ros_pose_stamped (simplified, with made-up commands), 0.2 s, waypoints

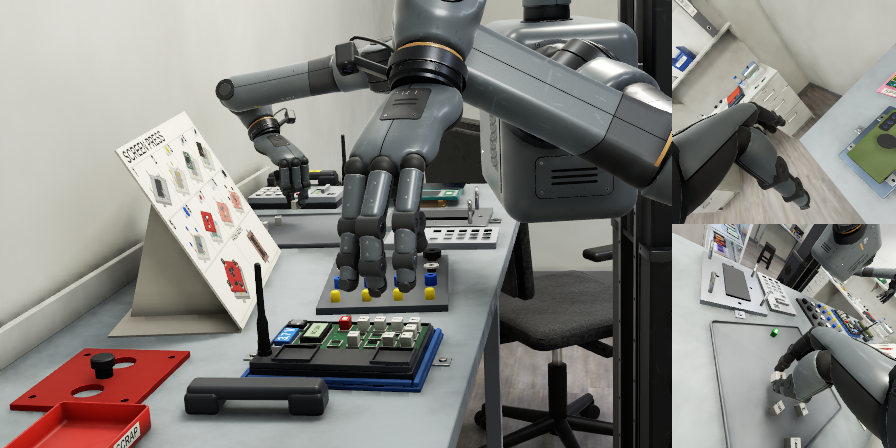R 446 -583 56, -4 3 -100, -59 81 5, 0, tips 16 33 124, 24 57 125, 6 43 70, -13 41 62. L 283 597 249, -2 2 -100, -39 -92 -1, 96, tips 17 13 122, 29 -106 123, 6 -107 125, -18 -107 121. Base. Camera 297 1381 460, 4 -97 -23, -100 -2 -6
right_pose: {position: {x: 0.4463, y: -0.5834, z: 0.0561}, orientation: {x: 0.308, y: -0.951, z: -0.020, w: 0.012}}
right_gripper: {position: 0.0003}
right_thumb: {thumb_x: 0.0157, thumb_y: 0.0334, thumb_z: 0.1239}
right_index: {index_x: 0.0244, index_y: 0.0571, index_z: 0.1255}
right_middle: {middle_x: 0.0056, middle_y: 0.0434, middle_z: 0.0697}
right_ring: {ring_x: -0.0132, ring_y: 0.0405, ring_z: 0.0622}
left_pose: {position: {x: 0.2832, y: 0.5970, z: 0.2485}, orientation: {x: -0.980, y: 0.201, z: 0.010, w: 0.009}}
left_gripper: {position: 0.0960}
left_thumb: {thumb_x: 0.0169, thumb_y: 0.0126, thumb_z: 0.1220}
left_index: {index_x: 0.0291, index_y: -0.1060, index_z: 0.1235}
left_middle: {middle_x: 0.0056, middle_y: -0.1069, middle_z: 0.1246}
left_ring: {ring_x: -0.0180, ring_y: -0.1070, ring_z: 0.1210}
base: {forward: 0.0000, left: 0.0000, turn_left: 0.000}

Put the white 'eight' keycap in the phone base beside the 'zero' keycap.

right_pose: {position: {x: 0.4426, y: -0.5659, z: 0.0977}, orientation: {x: 0.314, y: -0.949, z: -0.021, w: 0.015}}
right_gripper: {position: 0.0000}
right_thumb: {thumb_x: 0.0172, thumb_y: 0.0405, thumb_z: 0.1221}
right_index: {index_x: 0.0234, index_y: 0.0505, index_z: 0.1233}
right_middle: {middle_x: 0.0056, middle_y: 0.0434, middle_z: 0.0695}
right_ring: {ring_x: -0.0132, ring_y: 0.0406, ring_z: 0.0621}
left_pose: {position: {x: 0.2829, y: 0.5973, z: 0.2485}, orientation: {x: -0.980, y: 0.201, z: 0.010, w: 0.009}}
left_thumb: {thumb_x: 0.0168, thumb_y: 0.0126, thumb_z: 0.1220}
